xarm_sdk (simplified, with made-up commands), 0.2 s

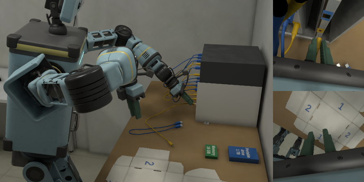R 323 -221 1114, 19 1 -98, 49 -87 8, 22. L 629 245 936, 67 -20 -71, -29 -96 0, 10. Base. Camera 279 -1239 1632, 4 92 -39, 100 -5 -2
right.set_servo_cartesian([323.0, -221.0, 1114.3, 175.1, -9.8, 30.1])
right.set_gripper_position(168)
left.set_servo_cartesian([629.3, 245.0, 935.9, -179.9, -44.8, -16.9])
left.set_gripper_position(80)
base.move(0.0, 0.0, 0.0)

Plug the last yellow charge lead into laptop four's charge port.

right.set_servo_cartesian([323.0, -221.0, 1114.4, 175.1, -9.8, 30.1])
left.set_servo_cartesian([632.3, 244.7, 937.4, -179.9, -44.8, -17.2])
left.set_gripper_position(0)
